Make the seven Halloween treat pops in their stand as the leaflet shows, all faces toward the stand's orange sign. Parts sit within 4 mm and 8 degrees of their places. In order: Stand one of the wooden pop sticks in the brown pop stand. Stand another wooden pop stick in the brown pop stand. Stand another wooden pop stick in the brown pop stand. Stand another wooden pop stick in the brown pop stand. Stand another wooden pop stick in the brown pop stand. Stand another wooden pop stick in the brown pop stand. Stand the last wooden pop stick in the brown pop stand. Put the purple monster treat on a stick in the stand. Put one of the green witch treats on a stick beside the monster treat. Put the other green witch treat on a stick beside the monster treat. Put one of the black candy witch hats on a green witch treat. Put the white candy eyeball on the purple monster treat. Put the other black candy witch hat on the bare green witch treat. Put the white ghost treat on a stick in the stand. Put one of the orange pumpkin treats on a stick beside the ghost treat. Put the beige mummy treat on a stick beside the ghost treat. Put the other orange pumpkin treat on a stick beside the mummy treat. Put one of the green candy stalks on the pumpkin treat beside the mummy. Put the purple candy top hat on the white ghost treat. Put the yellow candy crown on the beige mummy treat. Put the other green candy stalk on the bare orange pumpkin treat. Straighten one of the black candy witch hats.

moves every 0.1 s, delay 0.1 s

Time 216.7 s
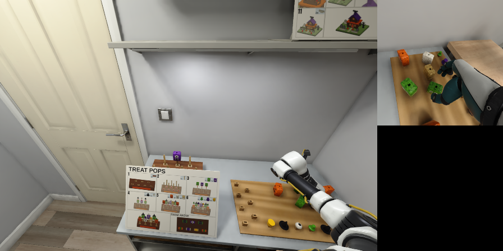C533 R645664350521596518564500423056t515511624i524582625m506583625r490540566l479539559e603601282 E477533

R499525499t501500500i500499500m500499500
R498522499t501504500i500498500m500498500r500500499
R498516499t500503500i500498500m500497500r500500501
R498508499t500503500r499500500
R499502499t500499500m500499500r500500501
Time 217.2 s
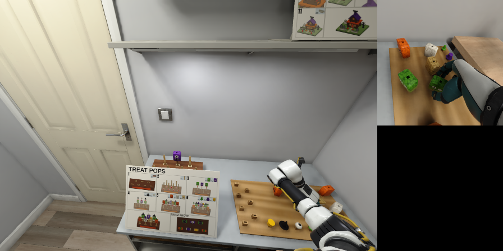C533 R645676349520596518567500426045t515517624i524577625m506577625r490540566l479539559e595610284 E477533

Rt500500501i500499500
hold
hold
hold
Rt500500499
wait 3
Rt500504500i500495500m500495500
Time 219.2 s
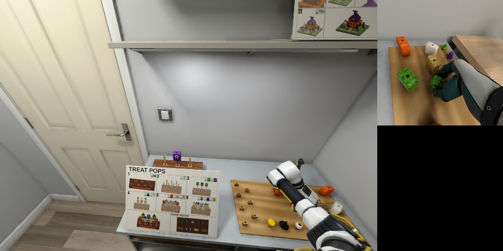C533 R645677349520596518567500426025t515525624i524564625m506565625r490540566l479539559e594610284 E477533

Rm500495498r500500497
Ri500494498m500494498r500500497l501501497
Rr500500497
Rr500500497l500500498
Rr500500497l500500498
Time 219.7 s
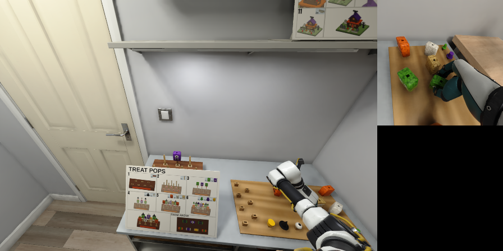C533 R645677349520596518567500426023t516526624i524564625m506564625r491540561l480540554e594611284 E477533

hold
R498491499
R498479499r499501498l500501499
R492466502500497500500
R481458507500492500500
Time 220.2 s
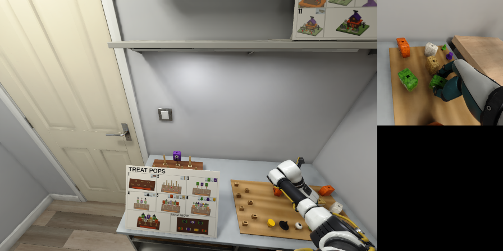C533 R644674349520596518567500425023t515526624i524564625m506564625r490540558l479540552e596609283 E477533

R465460512500486500500r500502499l500501499
R451468517500481500500
R441476521499478500500
R439480523499476500500
R438481524500476501500
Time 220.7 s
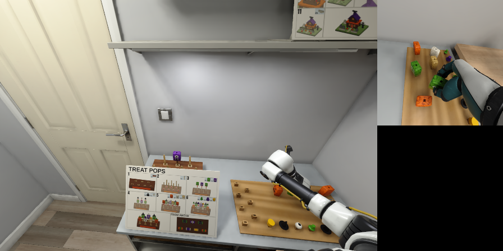C533 R627658356516596523583500444023t515526624i524564625m506564625r490542556l478542551e604601280 E477533

R439482523500476501500
R439482523500476500500
R439482523501476500500
R440482523501476500500
R439481524500476500500
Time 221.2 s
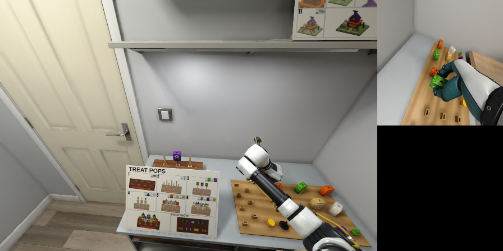C533 R597650367505596527598500482023t515526624i524564625m506564625r490543556l478542551e590616282 E477533

R442482523500477500500
R447484521500479500500
R455487517501482500500
R465489513501486500500
R477492508501491500500
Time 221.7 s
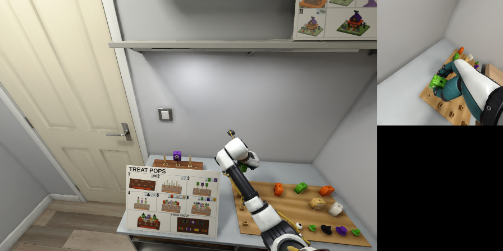C533 R570642378495596527598500519023t516526624i524564625m506564625r490543556l478542551e567627288 E477533

R489495503
R497497500500499500500
hold
hold
hold
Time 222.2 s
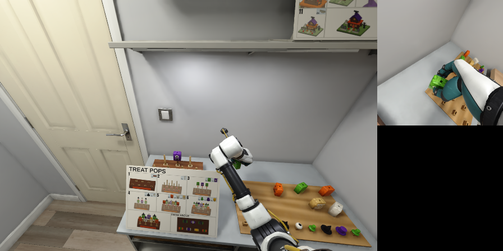C533 R564640380493596526596500527023t515526624i524564625m506564625r490543556l478542551e562628290 E477533

hold
R499499498
hold
hold
R499499499
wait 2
B500500502
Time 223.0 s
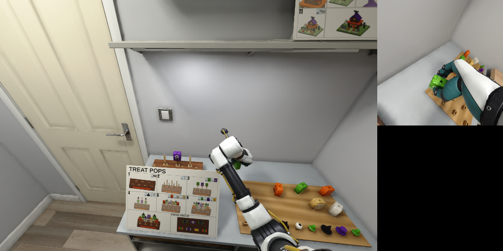C533 R564641380493596527596500526023t515526624i524564625m506564625r490543556l478542551e562628289 E477533

B500500511
B500500527
B500500539
B500500540
B500500529
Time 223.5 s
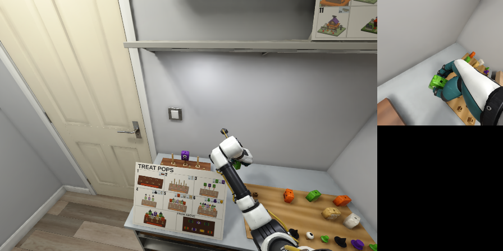C533 R564641380493596527596500526023t515526624i524564625m506564625r490543556l478542551e562628289 E477533

hold
hold
hold
hold
hold
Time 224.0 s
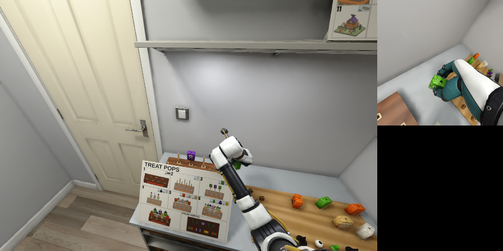C533 R564641380493596527596500526023t515526624i524564625m506564625r490543556l478542551e562628289 E477533

hold
R493489502500497500500
R484481505500494500500
R467482512500487500500
R451491518500481500500
R440497523500477500500
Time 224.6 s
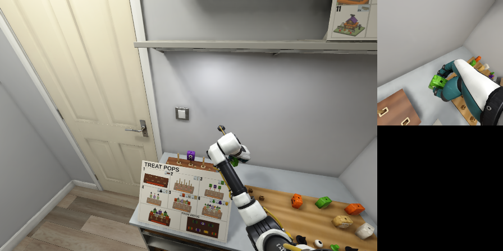C533 R558636382490596526594500534023t515526624i524564625m506564625r490543556l478542551e557628292 E477533

R436498525501475500500
R435498526501474500500t502511498i499495499
R435498526501474500500
R435498525501474500500
R435498525501474500500
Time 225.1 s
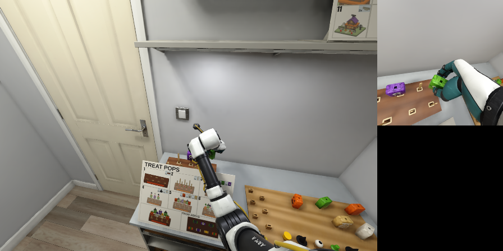C533 R527636394481596519572500570023t516527624i524564625m506564625r490543556l478542551e534626297 E477533

R434498525500474501500
R435498525500474501500
R439498523501476501500
R446499521501478501500
R460503515501484501500
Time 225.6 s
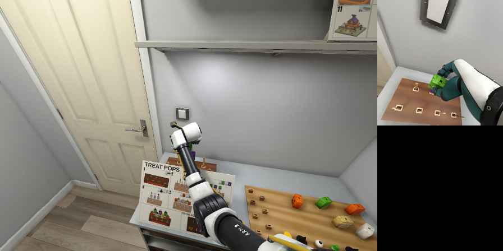C533 R493636407474596508532500595023t517527624i524564625m506564625r490543556l478542551e515614306 E477533

R474507509501490500500
R488507504501495500500
R495502501
Rt500510498m500496499
R500498498
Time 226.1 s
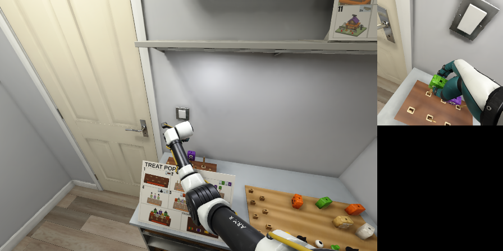C533 R483638411473596505519500598023t517527624i524564625m506564625r490543556l478542551e512610308 E477533

hold
hold
hold
R499507499499497501500
R499516500499495501500
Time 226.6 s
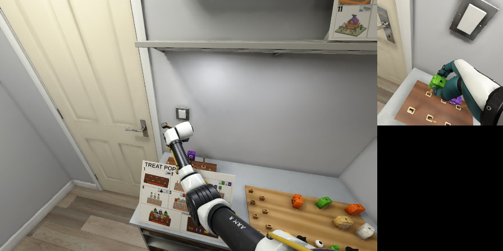C533 R483639411473596505519500598023t516527624i524564625m507565625r490543556l478542551e512610308 E477533

R500520500499495501500
R500516499
R500508498
hold
hold
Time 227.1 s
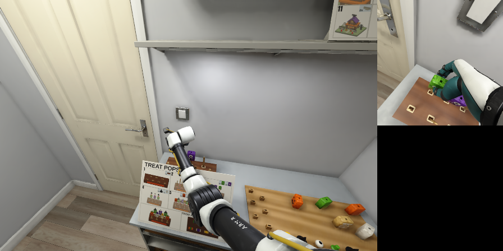C533 R483647411471596502513501599023t516527624i524564625m507565625r490543556l478542551e514611308 E477533

hold
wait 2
R499499499
R500500499
R500502498500499500500
R500503498
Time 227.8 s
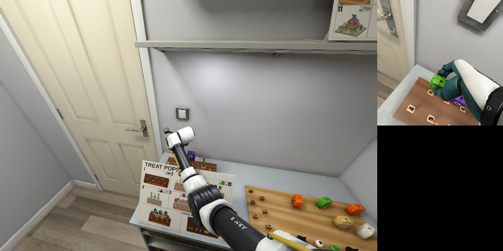C533 R483647411471596503513501599023t516527624i524564625m507565625r490543556l478542551e514611308 E477533

R499504498
R499504499
R499504499
R500504498
R500503498
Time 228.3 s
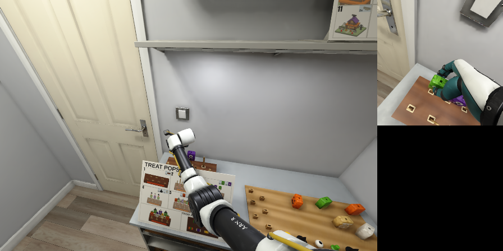C533 R483650411471596502513502599023t516527624i524564625m507565625r490543556l478542551e514612308 E477533

R500504499
R499503499
R499503499
R499504498
R500504498
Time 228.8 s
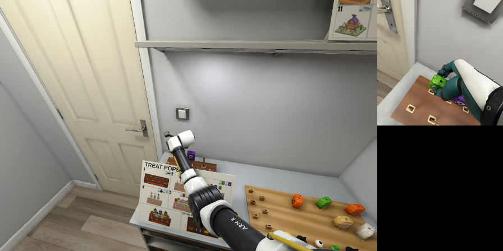C533 R483653411471596502513501599023t516527624i524564625m507565625r490543556l478542551e514612307 E477533

R500504499
R500503499
R499503499
R499502498
hold
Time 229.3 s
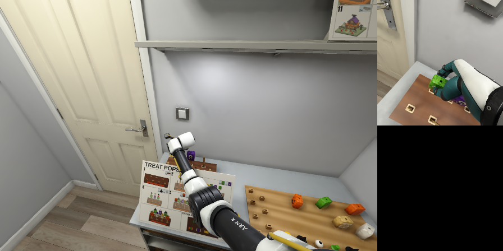C533 R483655411471596502513502599023t516527624i524564625m507565625r490543556l478542551e514612307 E477533

hold
hold
R500499499
hold
Rt499510497m499495498
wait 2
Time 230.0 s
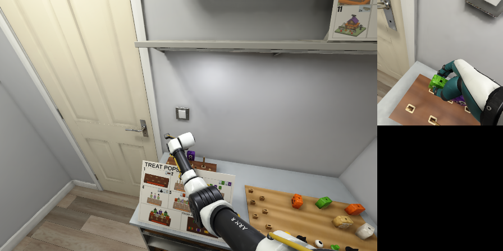C533 R483655411471596502513501599023t516527624i524564625m506565625r490543556l478542551e514612308 E477533

Rt500505499i500497499m500498499
Rt501500500i500501500m501500500
Rt501498500i500503500m500502500
Rt500496500i500504500m500504500
Rt499490500i500512500m500512500r500499502l500499501
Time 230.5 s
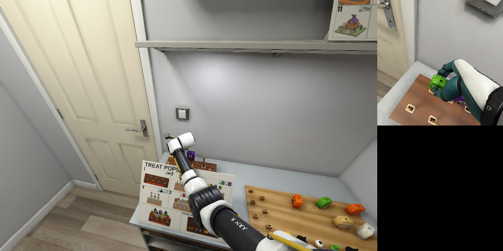C533 R483656411471596502513502599027t516525624i524567625m506566625r490543556l478542551e514612307 E477533

Rt499482500i500519500m500520500r500497503l501497503
Rt500486500m500516500r500498506l500498505
Rt500492500m500508500r500499504
Rr500500503l500500502
Rr500500502l501500502
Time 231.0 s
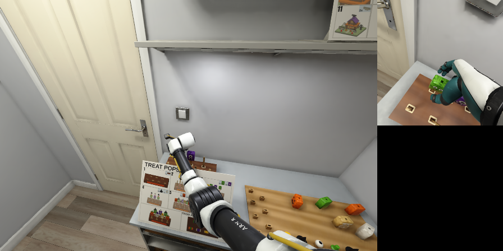C533 R483656411471596502513501599063t515507624i524586625m506586625r490540562l478539556e514612307 E477533

Rr500500502
Rr500500502
R499491498r500500502l500500502
R499479498r500500502
R499470499l500500502
R500468499
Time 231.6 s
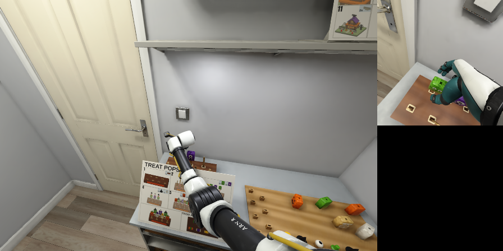C533 R483651411471596502513501599063t515507624i524586625m506586625r490540565l479539559e514612307 E477533

R500475499
R500486499
hold
hold
R499498498 B500500499
B500500489
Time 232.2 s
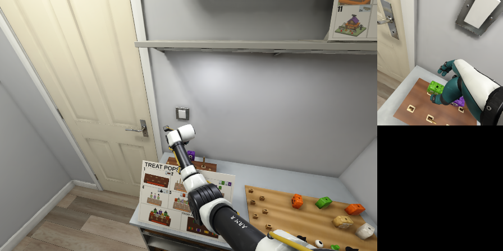C533 R483644411471596502513501599063t515507624i524586625m506586625r490540566l479539560e514611308 E477533

B500500472
B500500456
B500500450
B500500457
B500500472
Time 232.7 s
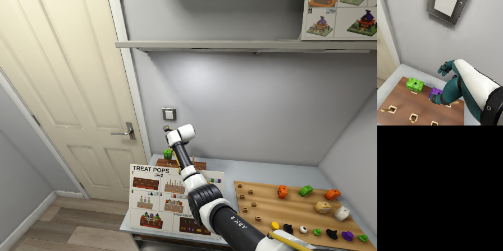C533 R483644411471596502513501599063t515507624i524586625m506586625r490540566l479539560e514611308 E477533

hold
R498498499
hold
hold
hold
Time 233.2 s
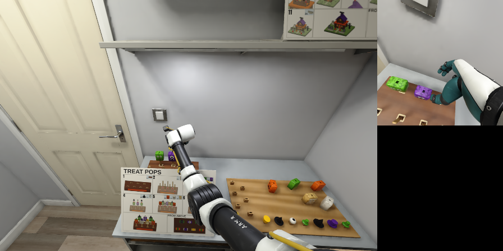C533 R483644411471596502513501599063t515507624i524586625m506586625r490540566l479539560e514611308 E477533

hold
hold
hold
R501486498
R506474497500501500500
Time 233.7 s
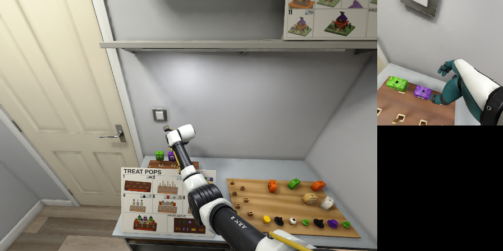C533 R483644411471596502513501599063t515507624i524586625m506586625r490540566l479539560e514611308 E477533

R522471494500504499500
R539481489499507498500
R554494485498510497500
R561503484498511498500
R565509483497512497500
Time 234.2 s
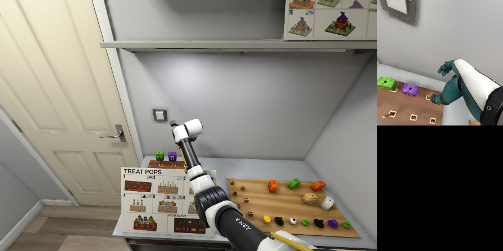C533 R497635408474596504521502598063t515507624i524586625m506586625r490540566l479539560e521615308 E477533

R564510483497512497500
R563510484498512497500
R563510484498512497500
R563510483498512497500
R564510483498512497500
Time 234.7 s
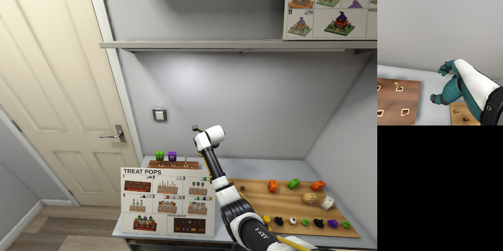C533 R532641400479598505543504590063t515507624i524586625m506586625r490540566l479539560e547624301 E477533

R564511483498512497500
R564510484498512497500
R564510484498512497500
R564509484498512497500
R564510483497512497500
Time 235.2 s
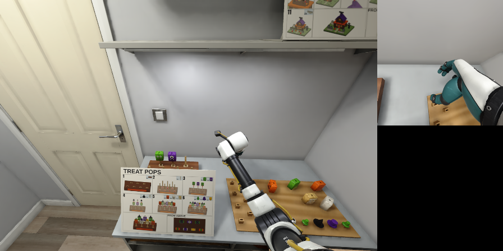C533 R560647394484599506559505581063t515507624i524586625m506586625r490540566l479539560e568622295 E477533

R563510484498512497500
R564510484498512497500
R564510484498512497500
R563510484498512497500
R563510484498512497500
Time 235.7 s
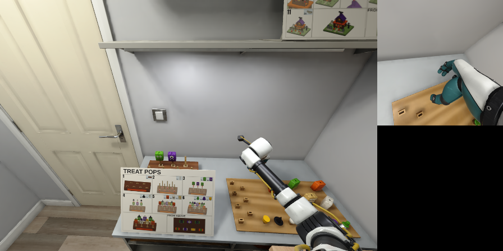C533 R592653387490599505574504567063t515507624i524586625m506586625r490540566l479539560e592611287 E477533

R564510484498512497500
R564510484498512497500
R564510484498512496500
R562509484498511496500
R558509485498511497500
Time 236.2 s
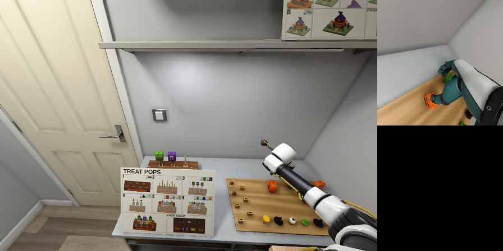C533 R624659380495600503586503550063t515507624i524586625m506586625r490540566l479539560e603600284 E477533

R552507487498510497500
R541506489499508498500
R529504492499506498500
R515501495
R504500497
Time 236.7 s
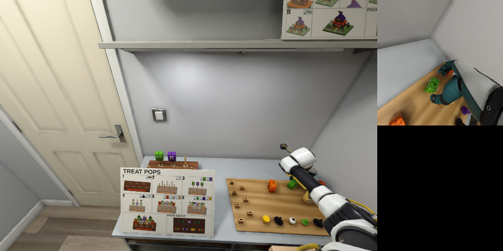C533 R649663374499600500593501537063t515507624i524586625m506586625r490540566l479539560e601599287 E477533

hold
hold
hold
hold
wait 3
R498496498
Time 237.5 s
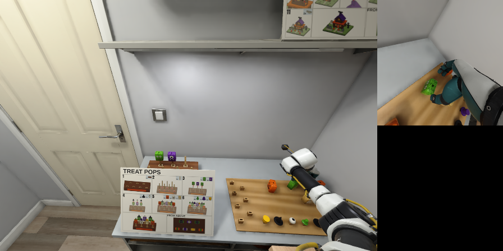C533 R650664374500600500593500536063t515507624i524586625m506586625r490540566l479539560e600600288 E477533

hold
hold
hold
R499508499
R500518499
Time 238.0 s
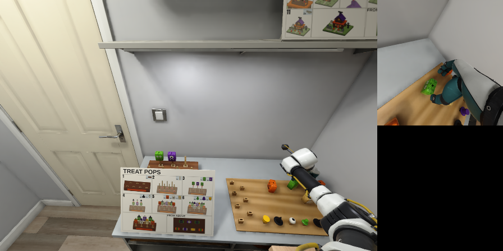C533 R650663374500600500593500536063t515507624i524586625m506586625r490540566l479539560e601600288 E477533

R499525499
R498524499
R497522498
R498517498
R498508498
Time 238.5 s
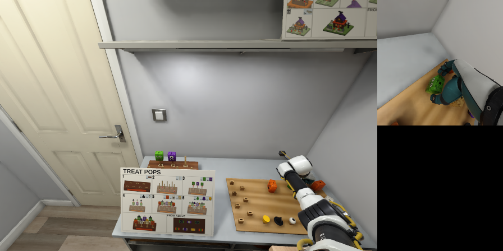C533 R650675374499600500593501536063t515507624i524586625m506586625r490540566l479539560e592606293 E477533

hold
hold
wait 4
Rt500506500i500495500m500495500
hold
Rt500505500i500495500m500495500
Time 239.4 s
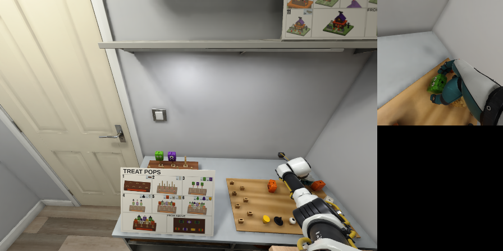C533 R650677374500600500593500536061t515509624i524585625m506585625r490540566l479539560e589607295 E477533

Rt500504500i500495500m500495500
Rt500504500i500495500m500495500
Rt500504500i500495500m500495500
Rt500504500i500495500m500495500
Rt500499500i500498500m500499500
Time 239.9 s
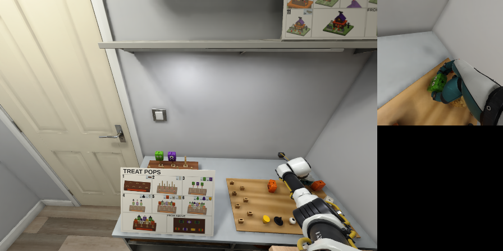C533 R650677374500600500593500536046t515515624i524576625m506576626r490540566l479539560e590607295 E477533

Rt500504500m500498499
Rt500509499i499497500m500497499r500501498l500500498
Rt501513498i499496499m500495498r500500497l501500497
Ri499495499r500500497
Rt500512499i500493499m500493499r500500497l501501497
Rm500493499r500500497
Rr500500497l500500498
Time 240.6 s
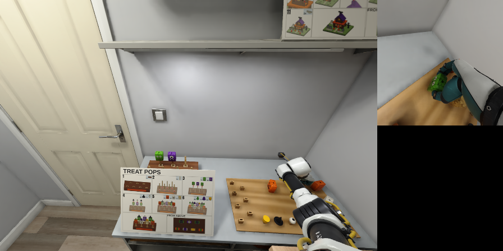C533 R650677374500600500593500536042t515518624i524575625m506575625r490540562l479539556e589607295 E477533

Rt501512498r500500497l500500498
hold
R499495498r500501497l500501498
R498485499
R497473500500498500500
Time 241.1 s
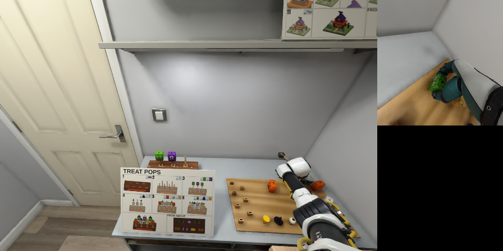C533 R650677374500600500593500536042t515518624i524574625m507574625r491541558l479540553e591607294 E477533

R490469505500490500500r499501499l500501499
R482473510500482500500
R476479515500476500500
R473483517500474500500r500502499
R473485518500473500500
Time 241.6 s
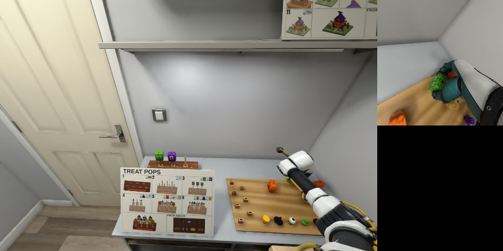C533 R645666378500600500584500554041t515518624i524574625m507574625r490542556l478541551e599602287 E477533

R473485518500472500500
R473485518500472501500
R472484517501472501500
R471484515501472500500
R470485513500473500500
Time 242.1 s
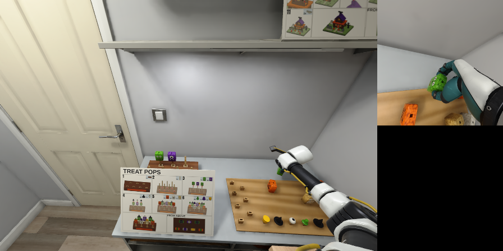C533 R632660387500600500550500586041t515518624i524574625m507574625r490543556l478541551e603597287 E477533

R469485511500473500500
R468485509500473500500
R467485506500472500500
R466485505500472500500
R465485503500472501500
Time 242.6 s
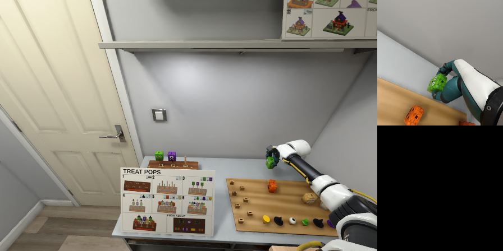C533 R617653392500600500506500600041t515518624i524574625m507574625r490543556l478541551e604593289 E477533

R463485500500472501500
R462485498500472500500
R461485496500473500500
R461485495500473500500
R460485493500472500500
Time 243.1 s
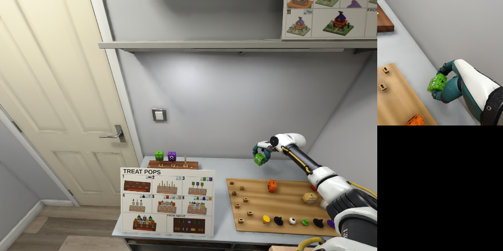C533 R599647393500600500459500591041t515518624i524574625m507574625r490543556l478541551e603591292 E477533

R460486493500472500500
R459486493500473501500
R462486493500475501500
R466487493500477500500
R474490495500482500500
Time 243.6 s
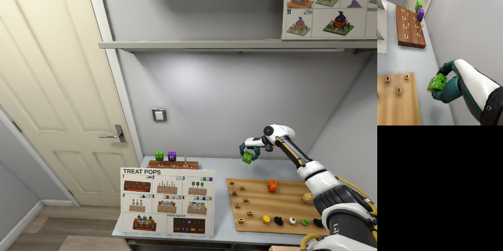C533 R580641390500600500423499564041t515518624i524574625m507574625r490543556l478541551e599594296 E477533

R480492496499487500500
R489495497499493500500
hold
hold
hold
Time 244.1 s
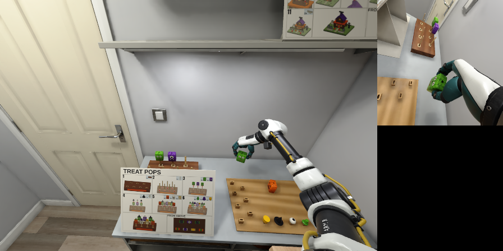C533 R572638389500600500412500547041t515518624i524574625m507574625r490543556l478541551e594596300 E477533

hold
hold
R499499499
R500499499
hold
hold
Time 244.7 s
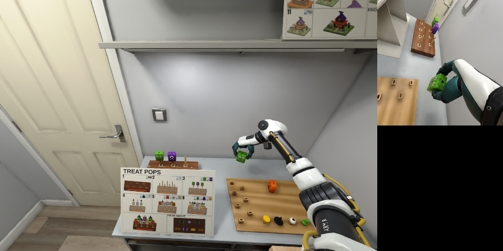C533 R572638389500600500412500547041t515518624i524574625m507574625r490543556l478541551e593596300 E477533

hold
B500500504
B500500514
B500500529
B500500544
B500500556
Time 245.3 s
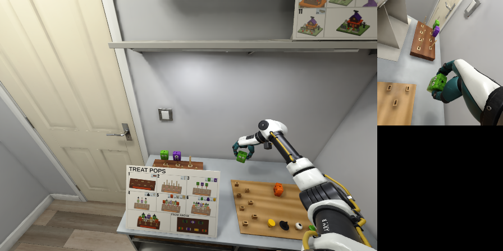C533 R572638389500600500412500547041t515518624i524574625m507574625r490543556l478541551e594596299 E477533

B500500565
B500500569
B500500571
B500500568
R499498498 B500500561
